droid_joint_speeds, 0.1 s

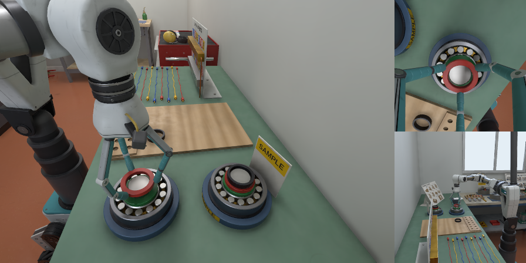R joints 119 75 -105 128 99 -93 -131, 469 -349 943, 0 0 -100, -100 -6 0, 66, tips 0 -38 198, 34 20 199, -34 20 199. Torso joints 283. Base. Camera 577 -606 1270, 5 80 -60, 100 -4 3

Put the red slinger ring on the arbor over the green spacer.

[-0.08, 0.02, -0.03, 0.02, -0.08, 0.07, 0.00, 0.71, 0.000, 0.000, 0.000, 0.000, 0.000, 0.000, 0.000, 0.000, 0.000, 0.000, 0.000, 0.000, 0.00]
